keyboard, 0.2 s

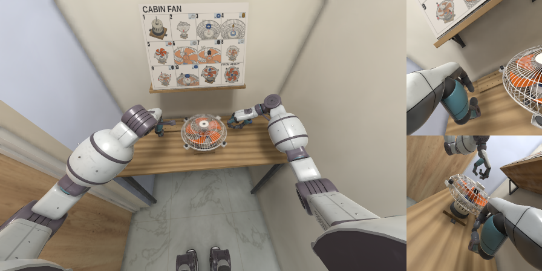R 184 624 567, -32 94 11, -95 -32 -4, 1, tips 24 42 133, 27 72 136, 9 56 78. L -213 517 458, -2 99 14, 22 14 -97, 7, tips 24 -39 133, 26 -78 135, 9 -55 93. Base. Head -5 51. Camera 732, 0 78 63, 100 0 0

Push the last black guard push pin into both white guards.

R> a8 r12 w5 k7 e4 j1 x1
